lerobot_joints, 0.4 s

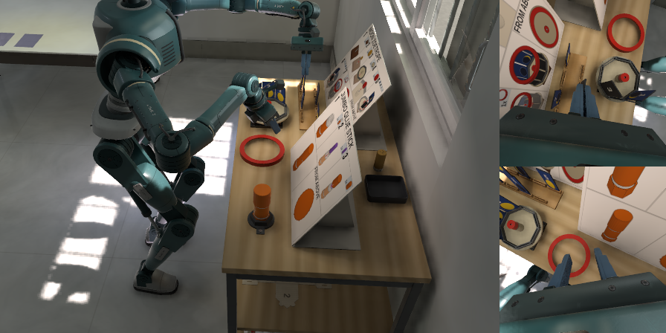R joints 65 60 -65 123 -110 73 23, 455 -181 160, 38 28 -88, 61 -79 1, 43. L joints 77 34 -71 70 -80 82 -57, 572 136 164, -1 -49 -87, -100 0 0, 2. Torso joints 388. Base. Camera 429 -1404 1087, -2 74 -67, 100 4 2
{"right_j1.pos": 65.3, "right_j2.pos": 59.7, "right_j3.pos": -65.3, "right_j4.pos": 122.9, "right_j5.pos": -110.0, "right_j6.pos": 72.9, "right_j7.pos": 22.9, "right_grip.pos": 39, "left_j1.pos": 77.4, "left_j2.pos": 33.7, "left_j3.pos": -70.7, "left_j4.pos": 69.7, "left_j5.pos": -79.6, "left_j6.pos": 81.7, "left_j7.pos": -57.0, "left_grip.pos": 2, "t1.pos": 387.7, "forward.pos": 0.0, "left.pos": 0.0, "turn_left.pos": 0.0}

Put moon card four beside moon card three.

{"right_j1.pos": 65.4, "right_j2.pos": 59.6, "right_j3.pos": -65.4, "right_j4.pos": 122.9, "right_j5.pos": -110.1, "right_j6.pos": 73.0, "right_j7.pos": 22.9, "right_grip.pos": 39, "left_j1.pos": 73.7, "left_j2.pos": 32.6, "left_j3.pos": -73.2, "left_j4.pos": 82.8, "left_j5.pos": -84.2, "left_j6.pos": 74.9, "left_j7.pos": -45.0, "left_grip.pos": 0, "t1.pos": 387.7, "forward.pos": 0.0, "left.pos": 0.0, "turn_left.pos": 0.0}
